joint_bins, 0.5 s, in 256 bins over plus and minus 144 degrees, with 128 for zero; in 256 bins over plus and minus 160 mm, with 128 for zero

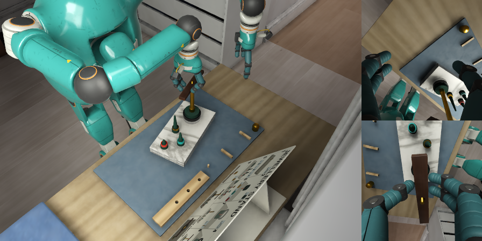R joints 102 24 -68 90 94 -94 -110, 400 77 233, -4 2 -100, -96 -29 3, 22, tips 0 -21 145, 12 19 146, -12 19 146. L joints 87 81 -72 106 -82 85 1, 455 315 213, 0 0 -100, 73 -69 0, 99, tips 0 60 146, 12 -56 147, -12 -58 147. Torso joints 469. Base. Camera 915 -479 980, -45 45 -77, 73 69 -2

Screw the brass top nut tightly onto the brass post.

125 143 131 141 131 125 126 66 128 126 128 128 130 128 128 130 128 127 110 125 106 123 125 133 135 128 119 128 128 141 128 128 141 128 128 128 128 128
